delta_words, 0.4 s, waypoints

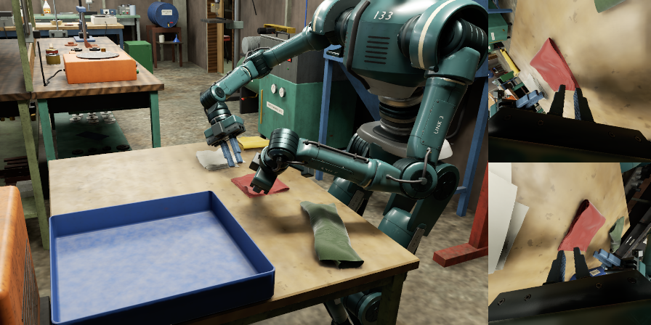R -19 467 1181, 33 74 -59, 81 -54 -22, 17. L 47 472 1035, -20 74 64, -40 54 -74, 18. Base. Camera 518, 1 37 93, 100 -2 0

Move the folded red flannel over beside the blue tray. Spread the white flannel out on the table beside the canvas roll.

R left 7 up 9 away 14 tipleft 1 L right 5 up 8 near 12 tipaway 0 B500500500
